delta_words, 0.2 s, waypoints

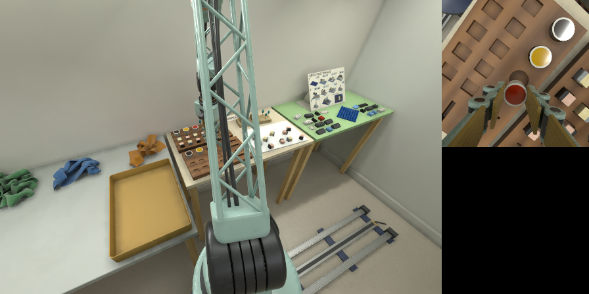R -55 645 777, 2 100 1, -84 1 54, 38. Base. Camera 738, 0 67 74, 100 0 0

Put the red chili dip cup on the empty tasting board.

R left 12 down 14 near 8 tipnear 1 tipleft 1 close 1 B500500500
